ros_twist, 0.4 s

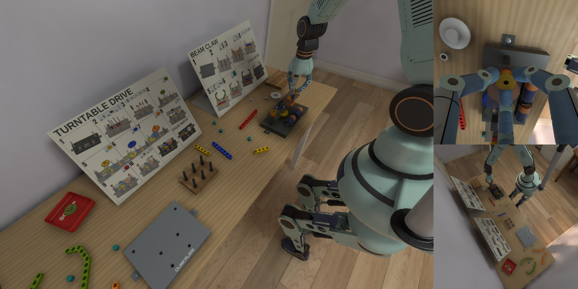R 333 -209 817, 1 0 -100, -91 41 -1, 20, tips 0 -17 146, 16 9 147, -16 9 147. Base. Camera 108 572 1355, 44 -48 -76, -79 -62 -6

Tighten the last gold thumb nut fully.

twist: {linear: {x: 0.001, y: 0.000, z: 0.001}, angular: {x: 0.00, y: 0.00, z: 0.38}}
gripper: {position: 0.032}
thumb: {thumb_x: 0.000, thumb_y: -0.031, thumb_z: 0.006}
index: {index_x: 0.033, index_y: 0.015, index_z: 0.008}
middle: {middle_x: -0.033, middle_y: 0.018, middle_z: 0.009}
cmd_vel: {linear: {x: 0.000, y: 0.000}, angular: {z: 0.000}}
